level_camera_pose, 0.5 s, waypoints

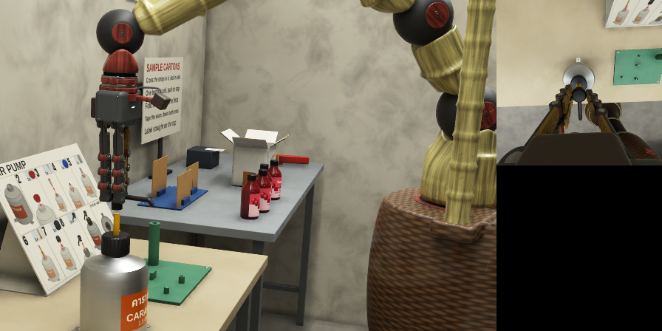R -222 272 1187, 1 100 0, 22 0 98, 30. Camera 1297, 1 18 98, 100 -6 0
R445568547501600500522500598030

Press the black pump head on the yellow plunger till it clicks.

R445571547500600500522500598020
